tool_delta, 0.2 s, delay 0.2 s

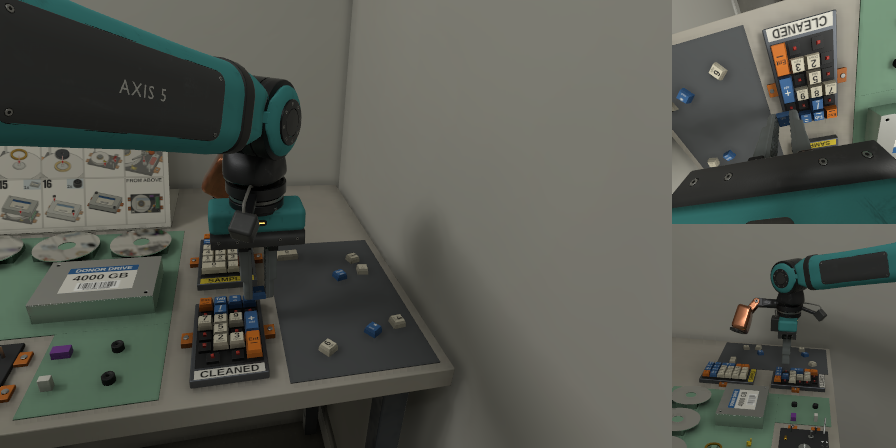R -80 328 458, 1 100 0, -97 1 -25, 16. Camera 379, 3 45 89, 100 -7 0

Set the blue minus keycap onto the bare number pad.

R503511520500500501484
